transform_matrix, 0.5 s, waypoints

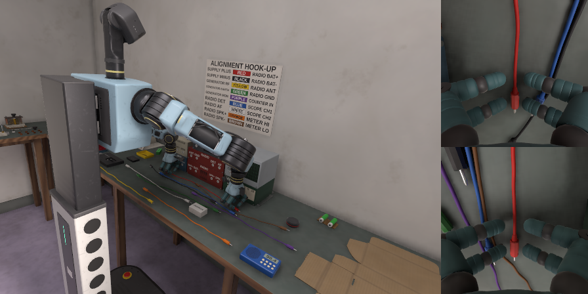R 423 -328 782, -1 0 -100, 98 -19 -1, 19, tips 19 -18 109, 19 18 109, -19 17 109, -19 -18 109. L 427 129 784, 0 0 -100, -98 -20 0, 18, tips 19 17 109, 19 -17 109, -19 -17 109, -19 17 109. Base. Camera -397 -838 1403, 75 57 -32, 63 -77 10
right matrix: 0.187 0.982 -0.007 0.423 0.982 -0.187 0.001 -0.328 0.000 -0.007 -1.000 0.782; gripper: 0.019; thumb: 0.019 -0.018 0.109; index: 0.019 0.018 0.109; middle: -0.019 0.017 0.109; ring: -0.019 -0.018 0.109
left matrix: 0.204 -0.979 0.004 0.427 -0.979 -0.204 0.005 0.129 -0.004 -0.005 -1.000 0.784; gripper: 0.018; thumb: 0.019 0.017 0.109; index: 0.019 -0.017 0.109; middle: -0.019 -0.017 0.109; ring: -0.019 0.017 0.109
base: 0.000 0.000 0.000

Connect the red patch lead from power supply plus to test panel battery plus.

right matrix: 0.197 0.980 -0.006 0.423 0.980 -0.197 0.002 -0.327 0.001 -0.006 -1.000 0.766; thumb: 0.019 -0.017 0.108
left matrix: 0.221 -0.975 0.003 0.426 -0.975 -0.221 0.006 0.129 -0.005 -0.004 -1.000 0.768; gripper: 0.019; thumb: 0.019 0.018 0.109
